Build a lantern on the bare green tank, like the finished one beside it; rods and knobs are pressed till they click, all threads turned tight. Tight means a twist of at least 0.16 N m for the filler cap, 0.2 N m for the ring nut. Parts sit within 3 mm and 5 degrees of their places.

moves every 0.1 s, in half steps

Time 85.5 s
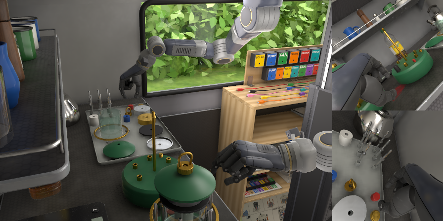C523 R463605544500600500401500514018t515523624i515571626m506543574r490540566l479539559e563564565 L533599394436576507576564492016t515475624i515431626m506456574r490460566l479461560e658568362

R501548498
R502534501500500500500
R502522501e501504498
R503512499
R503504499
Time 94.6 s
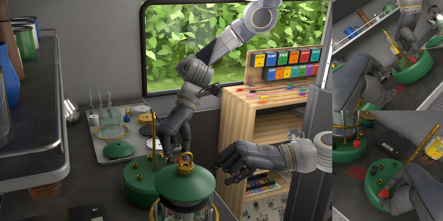C523 R508602416514596476415499448007t515530624i515561625m507545563r490542556l478542551e524570520 L533600394436576507576565492016t515475624i515431626m506456574r490460566l479461560e658568362

hold
R502500501500496500500t501507498i501493498
R502502501t500501500i500499500
Rt500498500i500501500
R501500503500502500500t500497500i500503500
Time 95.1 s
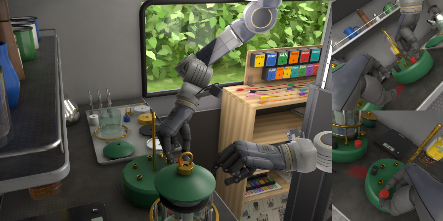C523 R508603416515596476416500446010t515528624i515563625m507545563r490542556l478542551e524570520 L533600394436576507576565492016t515475624i515431626m506456574r490460566l479461560e658568362

R501496503t500497500i500504500
R502488501499502502500t500495500i500507500m500500502r500499502l500499501
R504480502m500497504r501497503l501498505
R510476507499500502500m500500506r500499506l500499503
R526482514499500502500t500499500m500500506r500499504l501498503
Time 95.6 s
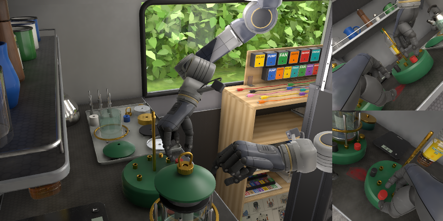C523 R509599417513596476415498447018t515523624i515570625m507543568r490540561l478540555e524569520 L533600394436576507576564492016t515475624i515431626m506456574r490460566l479461560e658568362

R538492522497500503500m500500506r500500503l501498503e514510517
R527504517m499500505r500500502
R510510507500500500500m499500502r500500502l500500502
R503518499m500501502r500500502
R503524499r500500502l500500501
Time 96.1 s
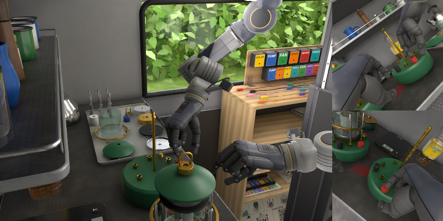C523 R513600419511596474415496448018t515523624i516568625m506543574r490540564l478539558e527572523 L533599394436576507576565492016t515475624i515431626m506456574r490460566l479461560e658568362

R505532502r500500502l500500502
R505536502i499502501
R505538502
hold
Ri498503502
hold
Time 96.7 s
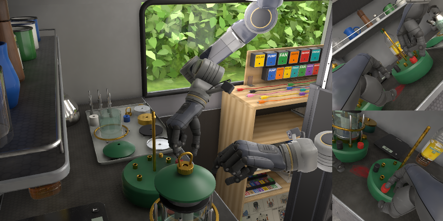C523 R513600419509595472415492448018t515523624i516568624m507544574r490540566l478539560e529573525 L533599395436576507576565492016t515475624i515431626m506456574r490460566l479461560e658568362

R505534502i498504502
R504516502
R502498501i498505502
R500486500e483484490
R500478500e483482494
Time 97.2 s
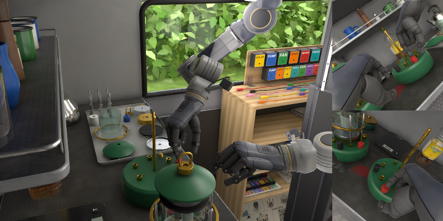C523 R513598419512596475415496448021t515523624i514573627m507544574r490540566l478539560e527572523 L532600394436576507576564492016t515475624i515431626m506456574r490460566l479461560e658568362

R504482502i501498499
Ri501497499
hold
hold
hold
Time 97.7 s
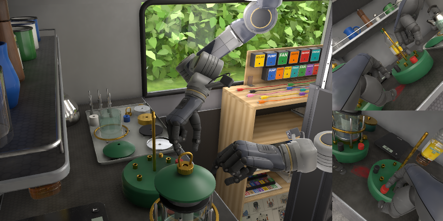C523 R514597419512596475415497448019t515523624i515571626m507544574r490540566l478539560e525570523 L533599394436576507576565492016t515475624i515431626m506456574r490460566l479461560e658568362

hold
hold
R501500503
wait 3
Rt500499500i500501500
Rt500492501i501510501m499500511
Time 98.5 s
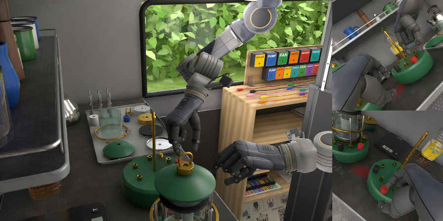C523 R513597419512596475415497447020t515522624i515572626m507544575r490540566l478539560e525570523 L533599394436576507576565492016t515475624i515431626m506456574r490460566l479461560e658568362

Rt500480501i503522501m498511532
Rt500471499i506528499m498538546
Rt500473498i505521498m498558537
Ri506514498m502546517
Rm502527502
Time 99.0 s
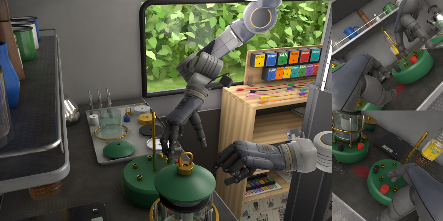C523 R513597419512596475415497447096t515488623i523605625m505599626r490540566l478539560e525570523 L533599394436576507576565492016t515475624i515431626m506456574r490460566l479461560e658568362

Rm502511499
hold
hold
hold
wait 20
R499474522t500509501i500495500m500495500
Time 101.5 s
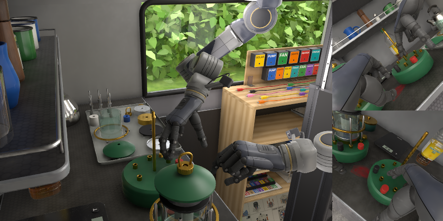C523 R514596420512596475415497447096t515488623i524604625m506606625r490540566l478539560e525570523 L533600394436576507576565492016t515475624i515431626m506456574r490460566l479461560e658568362

R494448546t500517501i500488500m500487500
R490438570502496501500t500515501i500489500m500487500
R483440589505494502500t500512500i500493499m500488500e503466570
R478450602505494502500t500514500i500491499m500488500e516464584
R473458607505492502500t500514500i500489500m500488500
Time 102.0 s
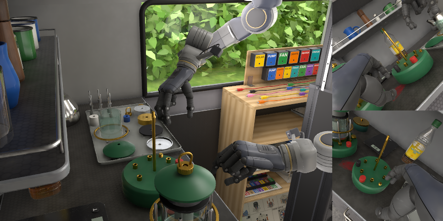C523 R508581443511597478417497444060t515512624i524587625m506586625r490540566l478539560e527564539 L533600394436576507576565492016t515475624i515431626m506456574r490460566l479461560e658568362

R472468610507492503500t500513500i500489500m500488500
R469476611507492503500t500510500i500488500m500488500
R469482611507492503500t500507500i500488500m500488500e565478574
R466488612507494503500t500502500i500495500m500495500e567478564
R466494612507494503500t500502500i500495500m500496500e569486551
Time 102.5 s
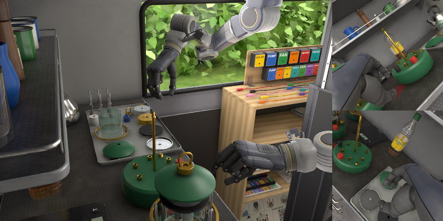C523 R500576471509598485421498439032t515524624i524571625m506571625r490540566l478539560e544558561 L533599394436576507576565492016t515475624i515431626m506456574r490460566l479461560e658568362

R466500612507492503500t500503499i500498499l501500499e567490542
R467504610507492503500t500501500i500497500l501500500e560492532
R465508609506492505500t500504499i500498499m500498499l500501499e552496522
R464512611506492505500t500499500i500500501m500499500l500501500e543498516
R465518609507492503500m500500501e534496511
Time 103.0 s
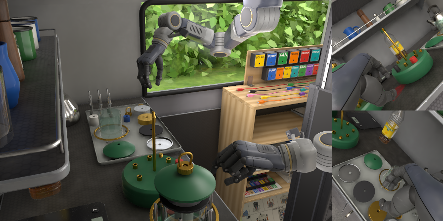C523 R488578505506599491426499433027t515526624i524569625m506568625r490540566l479539559e561557569 L533599394436576507576564492016t515475624i515431626m506456574r490460566l479461560e658568362

R465522609507492503500m500501501l500500501e525496507
R466528608506492505500e517498506
R466536603506492505500e510502502
R467542601506492505500e503502499
R471550592506492505500e499504497
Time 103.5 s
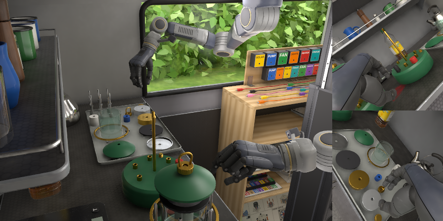C523 R478588535503600497431499427029t515525624i524569626m506569626r490540566l478539560e565557570 L533599394436576507576564492016t515475624i515431626m506456574r490460566l479461560e658568362

R475558579506494505500e495508496
R481560560505496504500e493512492
R487558542505496504500e493514490
R494550523
R498538510
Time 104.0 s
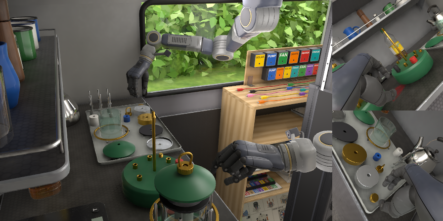C523 R473604548500600500434500425029t515525624i524569626m506569626r490540566l478539560e564560568 L532599395436576507576564492016t515475624i515431626m506456574r490460566l479461560e658568362

R501520503
hold
R503498499
hold
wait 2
R503496497
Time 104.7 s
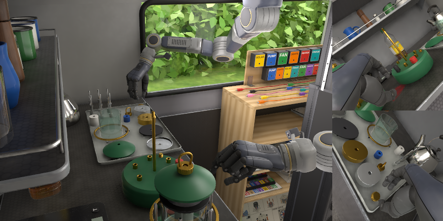C523 R473606548500600500434500425029t515525624i524569626m506569626r490540566l478539560e564561567 L532599395436576507576564492016t515475624i515431626m506456574r490460566l479461560e658568362

hold
hold
hold
R506522501
R508544502
R506546501
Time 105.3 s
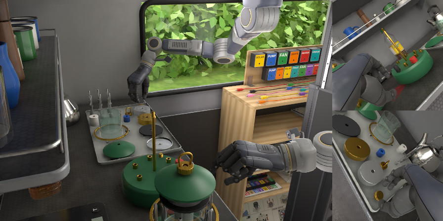C523 R474611548500600500434500425029t515525624i524569626m506569626r490540566l478539560e565564566 L533600395436576507576564492016t515475624i515431626m506456574r490460566l479461560e658568362

R504536500501500498500
R503522499
R501512498
Re501496503
hold
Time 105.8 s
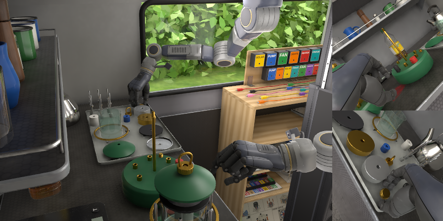C523 R474617548500600500434500425028t515525624i523568626m506569625r490540566l478539560e565565565 L533599394436576507576564492016t515475624i515431626m506456574r490460566l479461560e658568362

Ri500501500
hold
Rt500503501i500495500m500495500
Rt500504501
Rt500504500i500494500m500494500
Rt500506500i500493500m500494500
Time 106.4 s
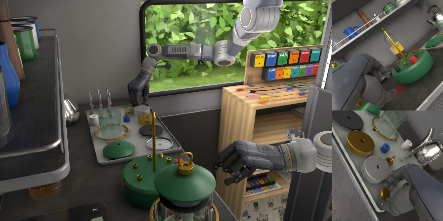C523 R474617548500600500434500425023t515527625i523565626m506565626r490540566l478539560e565565565 L533600394436576507576564492016t515475624i515431626m506456574r490460566l479461560e658568362

Rt500504500i500493500m500494500
Rt500502499i500498499m500498499
Rt501509497i499496498m500497498r500501499l501500499
Rt502517495i499494497m500494497r500500497l501500497
Rt502520494i499492497m500492496
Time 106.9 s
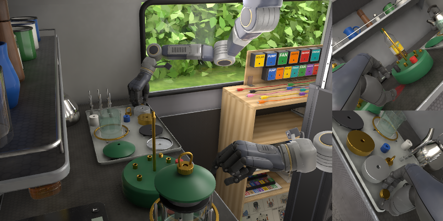C523 R474617548500600500434500425018t515528624i524562626m506562625r490540565l479539559e565565565 L533600394436576507576564492016t515475624i515431626m506456574r490460566l479461560e658568362

Rr500500497l501500497
Ri498491497m499491496r500500497l501500498
Rm499492497r500500497l500500498
Rr500500497l500500498
R504496502 L500498500501498498500t500503500i500497500
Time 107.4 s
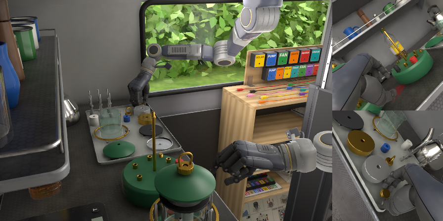C523 R474617548500600500434500425017t516530624i524562625m506562625r490540560l479540555e565565565 L533599394436576507576564492016t515475624i515431626m506456574r490460566l479461560e658568362

R502468501t501517495r500501497l500501498 L487490500509496491500t500506500i500493500
R502436496 L471484502519494482500
R506418472500498500500 L464486501526490477500
R512416444500494500500r499501499l500501498e501474516 L465492499529486476500
R519432416500484500500e492478512 L467494500532484477500
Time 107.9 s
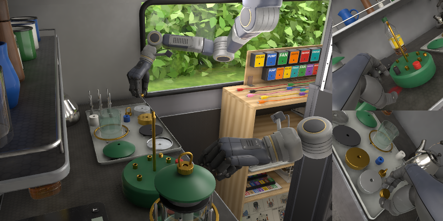C523 R475601541500600500436501424017t516529624i524562625m506561625r490541557l479541552e565560568 L525597395449584518586551509026t514481624i515425626m506456574r490460566l479461560e639553347

R522450398500472500500e479488502 L469496501535484481500
R524464390498466499500t500517495r500501499e467494496 L470498499539482483500
R524472386498466499500e459494492 L470500499540480485500
R523478383500466500500e453496487 L470502499541478488500
R525482384500466500500e447496482 L470502499542476491500
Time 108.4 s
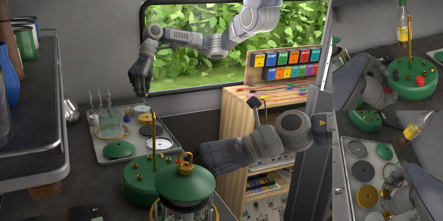C523 R481591511500600501461501408017t515530624i524562625m506562625r490542556l478541551e556558567 L516597396457580541588527540026t514481624i515425626m506456574r490460566l479461560e626548344

R525486384498466499500e441496475 L471504500542476495500
R522488385497466501500e434494467 L473508501543474498500
R522492385499466502500e431492464 L473510501544472500500
R525496384500466500500e428492456 L473514501541472501500
R525498384498466499500e427492444 L482522501525482503500
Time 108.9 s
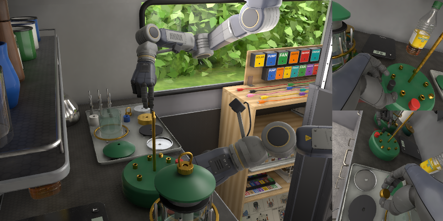C523 R487589478500600501494501400017t515530624i524562625m506562625r490542556l478541551e537556558 L507599397446560559574502567026t515481624i515424626m506456574r490460566l479461560e626563352

R522502385498466499500e428492436 L490530502510492502500
R522506385500466500500e429492425 L497528501
R522508385499466502500e435492417 L502520501
R522512389497468501500e443492414 L503516499
R521518397497470501500 L503516499t500501500
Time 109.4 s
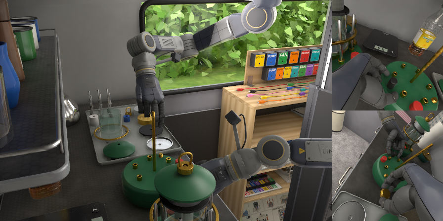C523 R493591446501600501527501404017t515530624i524562625m506562625r490542556l478541551e519553537 L505605397443556559572500569026t516481625i516425626m506456574r490460566l479461560e626570357

R515524414500476500500
R510526430500484500500 L502514501t497501500i498500499
R505526450
R504526467497498501500 Lt495501500
R502516486 Li497500500
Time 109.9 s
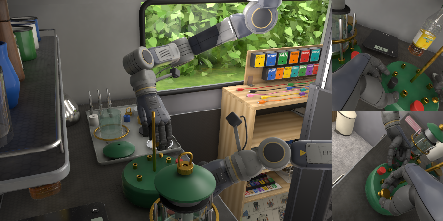C523 R496598428501600501539500408017t515530624i524562625m506562625r490542556l478541551e514555520 L505605397442556560572501569026t518481624i517425625m506456574r490460566l479461560e627570358

R502504496 Lt494501500
Li497500500
Lt493501500i496500500
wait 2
R499498502 Lt493502499
hold
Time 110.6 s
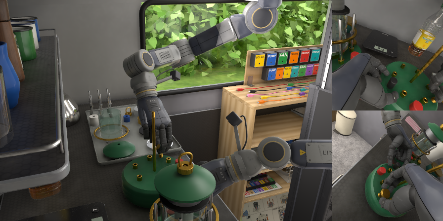C523 R496599428500600500539500408017t515530624i524562625m506562625r490542556l478541551e514555520 L505605397442556560572501569026t516481625i515424625m506456574r490460566l479461560e627571358

Lt493502499
R500500500
Lt492501500
Li497501500
R501500498
R502502495501500503500
R504506495500500504500 Lt492502500
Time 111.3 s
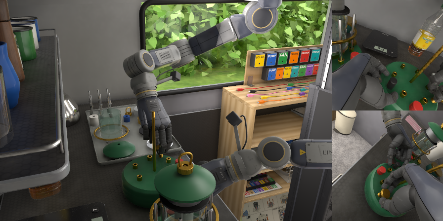C523 R496599427499600500539501408017t515530624i524562625m506562625r490542556l478541551e514555520 L505605397442556560572501569026t516481624i515425625m506456574r490460566l479461560e627571358

R503514497
R502516501e500500500
R502512501
R500506500
R500504500
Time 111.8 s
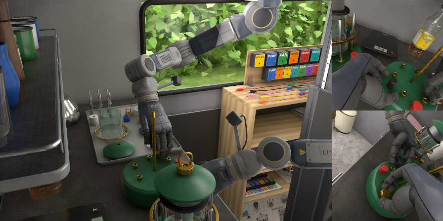C523 R496603427498600500539501408017t515530624i524562625m506562625r490542556l478541551e514556520 L505605397442556560572501569026t516481625i515425626m506456574r490460566l479461560e627570358

R500502500500522500500 Lt491502499
R500504500500562500500
R502502501500586500500e533540533 Li498500500
R502502501502590501500
R500504500502590501500
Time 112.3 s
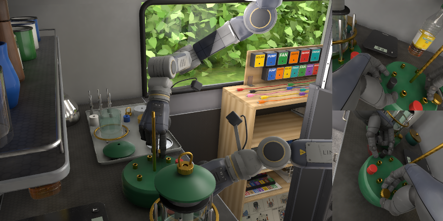C523 R496603427499600501484501401017t514530624i524562625m506562625r490542556l478541551e520562526 L505605397442555560572501569026t516481624i515424626m506456574r490460566l479461560e627571358

R500502500499592502500
R500502500499596502500
R500502500502600501500 Li498501499
R500502500502604501500 Lt490503499
R498502499502606501500e500514410
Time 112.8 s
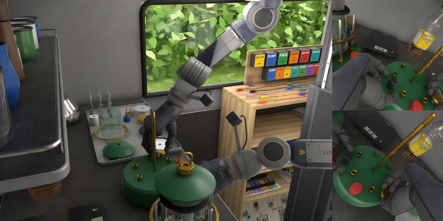C523 R496603427500600501407501463017t514530624i524561625m506562625r490542556l478541551e525572515 L505605397442555560572501569026t516482624i515425625m506456574r490460566l479461560e627571358

R500502500502606501500e489494405
R500502500502606501500
R500502500502606501500e503490398 Lt495499500i500503500
R502500501502574501500 Lt499491499i501509499m500500498r500500498l500500498
R502500501502530501500 Lt500484497i502515497m500500497r500500497l501500497
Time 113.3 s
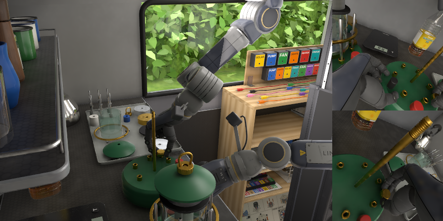C523 R496603427500600501410500543017t513529624i524561625m506562625r490542556l478541551e525570491 L505605397442556560572500569025t517481624i516425625m506456574r490460566l479461559e626570358

Lt499483497i501516497m500500497
Lt499492499i500508499m500500497r500500497l501499497
Rt503516495i499492498r500501500 Lt498498500i499501501m500500497r500500497
R500500500500498500500t501507498i499496499m500496498 L500512500t497501501i498497502m500500497l500500498
R500500500500496500500t500499500i499500500m500501500r500499500 L500514500t497502501m500500497r500500497l500500498
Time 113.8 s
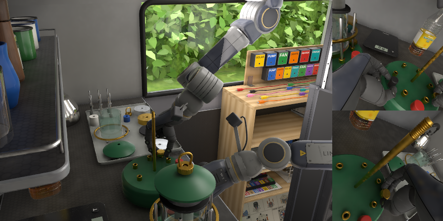C523 R496603427500600502410499544018t514529624i524562625m506562625r490543556l478541551e525570490 L505605397442556560572501569008t518470623i517439623m506456568r491460561l479460555e627571358

R502498501500480500500t500498500i500502500m500502500r500499500 L502516501t497503501i498495502r499499498l500499499
R504494502501460498500t500497500i500503500m500503500 L500520500i498494502r499499500
R504496502499436497500t500496500i500503500m500503500e491502562 L499522502t497503501m500500501l500500502
R501498503498412499500t500498500 L501524503t497503501i498493502m500500503r500500502
R500500504500400500500i500501499e499502598 Lt496504501r500500502l500501502
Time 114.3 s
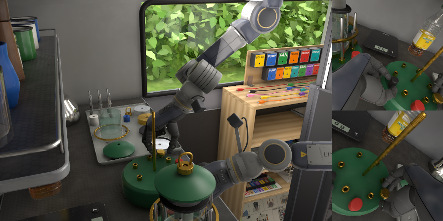C523 R497602427500600502401500487026t513525624i523566626m506567626r490542556l478541551e524571503 L505606397442555560572501569008t519471624i517439624m506456569r490459561l478460555e627571358

R501502503500396500500 Li498492501m500500503r500500502l501501502
R499502502499396497500e500482590 Lr500500502
R497500501499396497500 Lm500500502
R497498503498400499500 Lt496502501i498494502r500500501l500500501
R497500503499406497500
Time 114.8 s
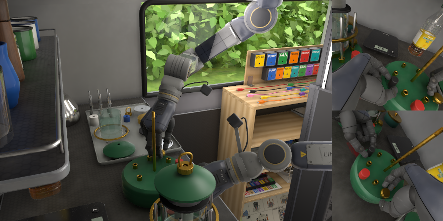C523 R497602428499600502448501415027t513525624i524567625m506567626r490542556l478541551e522565525 L505606397442555560572501569009t520471624i518438623m506456572r490459563l479461557e627571358

R497502501499412497500 Lr500500501
R496502500499414497500
R496502500499416497500 Lm500500501
R498502499498424499500m500500499
R498500499498440499500
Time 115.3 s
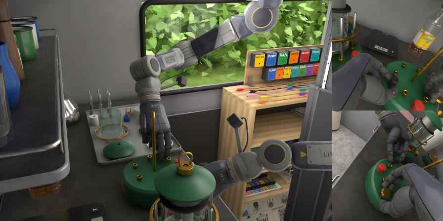C523 R496603428500600501530501405026t513525624i524567625m506567625r490542556l478541551e516558522 L505606397442555560572501569009t520471624i518439623m506457573r490460564l479461558e627571358

R500498500500466500500i500501500m500501500r500499502l501498502e486486478
Rt501500500r500499506l500498505
Rr500500505l500498505
Rt501501500m501500500r500500503
Rr500500502l501500502
Ri500500501r500500502l501500502
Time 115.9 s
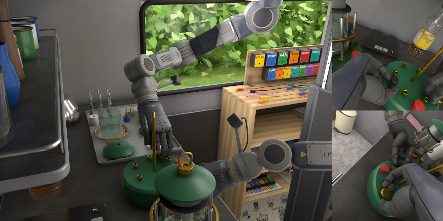C523 R496603428500600501539501408027t514525624i524568625m506568625r490541562l478539556e514556520 L505606397442555560572501569009t520471624i518439623m506457573r490460564l479461558e627571358

R498502499r500500502
R498504499r500500502l500500502
Rr500500502
hold
hold
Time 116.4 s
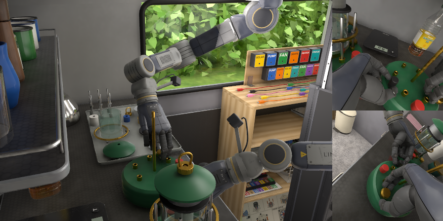C523 R496603428500600501539501408026t514526624i524567626m507567625r490541565l479539559e515556520 L505606397442555560572501569009t520471624i518439623m506457573r490460564l479461558e627571358

R499500502500502500500t501501500i500498500m500499500
R499500502500504500500t501506499i500496499m500497499
R500500500500506500500t501512497i499493498m499494498r500500497l500501498
R500500500500508500500t501516495i499491497m499492497l501500497
R499500502500526500500t501514496r500500497l501501497
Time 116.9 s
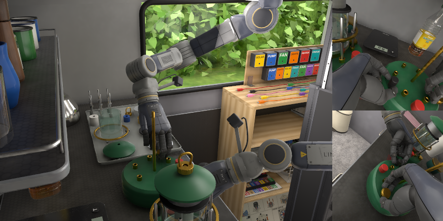C523 R496603428500600501532501405017t515531623i524564625m506564624r490541563l479539557e515557521 L505606397442555560572501569009t520471624i518439623m506457573r490460564l479461558e627571358

R499500502500548500500r500500497l501501498
R500500500500568500500i499493498m500494498l500500498e531534529
R500502500500582500500i499492498r500500497l500500498
R500500500500588500500m500493498l500500498
R500500500499590502500t503513496r500501497l500501498
